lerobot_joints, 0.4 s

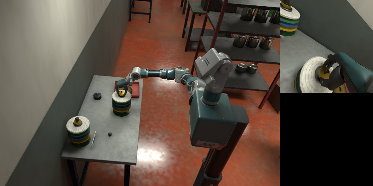R joints 22 68 -28 77 69 -44 3, 555 -511 192, 1 -1 -100, 100 -8 2, 33, tips 13 18 124, 25 66 127, 6 66 126, -10 43 56, -22 42 51. Torso joints 857. Base. Camera 315 764 1246, 6 -78 -63, -99 -13 6
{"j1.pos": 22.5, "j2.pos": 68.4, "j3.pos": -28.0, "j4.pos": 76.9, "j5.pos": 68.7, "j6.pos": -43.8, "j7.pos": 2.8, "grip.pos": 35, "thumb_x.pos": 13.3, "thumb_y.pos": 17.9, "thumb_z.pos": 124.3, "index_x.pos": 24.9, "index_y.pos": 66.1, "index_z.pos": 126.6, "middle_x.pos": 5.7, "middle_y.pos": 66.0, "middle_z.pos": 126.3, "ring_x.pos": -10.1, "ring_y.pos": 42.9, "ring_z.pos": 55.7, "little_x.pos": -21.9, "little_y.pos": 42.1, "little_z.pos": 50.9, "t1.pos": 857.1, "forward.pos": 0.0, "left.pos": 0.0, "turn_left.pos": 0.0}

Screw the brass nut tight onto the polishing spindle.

{"j1.pos": 21.6, "j2.pos": 68.5, "j3.pos": -28.0, "j4.pos": 80.4, "j5.pos": 57.4, "j6.pos": -46.2, "j7.pos": 20.9, "grip.pos": 19, "thumb_x.pos": 20.7, "thumb_y.pos": 35.1, "thumb_z.pos": 121.3, "index_x.pos": 22.1, "index_y.pos": 50.9, "index_z.pos": 121.4, "middle_x.pos": 5.2, "middle_y.pos": 52.1, "middle_z.pos": 120.2, "ring_x.pos": -10.1, "ring_y.pos": 43.5, "ring_z.pos": 55.7, "little_x.pos": -21.2, "little_y.pos": 41.3, "little_z.pos": 51.5, "t1.pos": 857.1, "forward.pos": 0.0, "left.pos": 0.0, "turn_left.pos": 0.0}
